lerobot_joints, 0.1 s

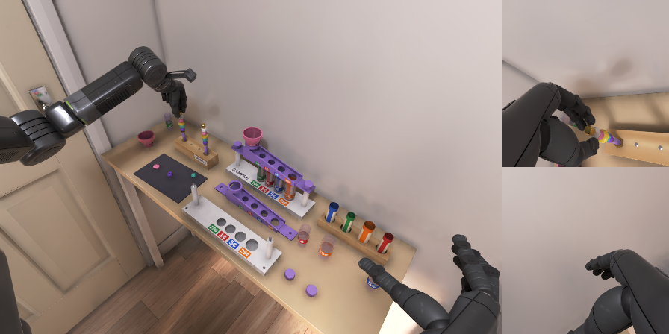R joints 0 32 3 131 -148 40 -105, 470 -214 336, 58 76 -29, 81 -53 24, 96, tips 15 -12 123, 21 106 124, 4 106 125, -13 107 122, -28 104 102. L joints 30 46 -8 82 22 -80 42, 520 533 162, 0 0 -100, -73 -69 0, 16, tips 15 -31 124, 23 -63 126, 6 -63 126, -10 -40 63, -21 -38 58. Torso joints 388. Base. Camera 189 -222 659, 47 56 -68, 77 -64 2
{"right_j1.pos": 0.0, "right_j2.pos": 31.8, "right_j3.pos": 3.5, "right_j4.pos": 130.7, "right_j5.pos": -147.5, "right_j6.pos": 40.5, "right_j7.pos": -105.2, "right_grip.pos": 100, "right_thumb_x.pos": 14.9, "right_thumb_y.pos": -12.0, "right_thumb_z.pos": 123.1, "right_index_x.pos": 21.1, "right_index_y.pos": 105.7, "right_index_z.pos": 124.2, "right_middle_x.pos": 3.9, "right_middle_y.pos": 106.3, "right_middle_z.pos": 125.3, "right_ring_x.pos": -12.5, "right_ring_y.pos": 106.7, "right_ring_z.pos": 121.6, "right_little_x.pos": -28.1, "right_little_y.pos": 104.4, "right_little_z.pos": 102.2, "left_j1.pos": 29.6, "left_j2.pos": 45.7, "left_j3.pos": -8.4, "left_j4.pos": 81.6, "left_j5.pos": 21.5, "left_j6.pos": -79.8, "left_j7.pos": 41.6, "left_grip.pos": 17, "left_thumb_x.pos": 15.2, "left_thumb_y.pos": -31.3, "left_thumb_z.pos": 124.1, "left_index_x.pos": 23.4, "left_index_y.pos": -62.7, "left_index_z.pos": 125.5, "left_middle_x.pos": 6.4, "left_middle_y.pos": -62.8, "left_middle_z.pos": 125.6, "left_ring_x.pos": -9.6, "left_ring_y.pos": -40.5, "left_ring_z.pos": 63.0, "left_little_x.pos": -21.2, "left_little_y.pos": -38.2, "left_little_z.pos": 57.6, "t1.pos": 388.1, "forward.pos": 0.0, "left.pos": 0.0, "turn_left.pos": 0.0}

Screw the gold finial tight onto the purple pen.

{"right_j1.pos": 0.0, "right_j2.pos": 31.8, "right_j3.pos": 3.5, "right_j4.pos": 130.6, "right_j5.pos": -147.5, "right_j6.pos": 40.4, "right_j7.pos": -105.2, "right_grip.pos": 100, "right_thumb_x.pos": 14.9, "right_thumb_y.pos": -12.0, "right_thumb_z.pos": 123.1, "right_index_x.pos": 21.1, "right_index_y.pos": 105.6, "right_index_z.pos": 124.3, "right_middle_x.pos": 3.9, "right_middle_y.pos": 106.3, "right_middle_z.pos": 125.3, "right_ring_x.pos": -12.6, "right_ring_y.pos": 106.7, "right_ring_z.pos": 121.6, "right_little_x.pos": -28.2, "right_little_y.pos": 104.3, "right_little_z.pos": 102.2, "left_j1.pos": 37.0, "left_j2.pos": 38.5, "left_j3.pos": -11.2, "left_j4.pos": 75.8, "left_j5.pos": 5.4, "left_j6.pos": -93.7, "left_j7.pos": 62.6, "left_grip.pos": 17, "left_thumb_x.pos": 15.4, "left_thumb_y.pos": -31.5, "left_thumb_z.pos": 124.2, "left_index_x.pos": 23.2, "left_index_y.pos": -62.7, "left_index_z.pos": 125.5, "left_middle_x.pos": 6.5, "left_middle_y.pos": -62.7, "left_middle_z.pos": 125.7, "left_ring_x.pos": -9.6, "left_ring_y.pos": -40.3, "left_ring_z.pos": 64.3, "left_little_x.pos": -21.2, "left_little_y.pos": -38.4, "left_little_z.pos": 58.2, "t1.pos": 388.1, "forward.pos": 0.0, "left.pos": 0.0, "turn_left.pos": 0.0}
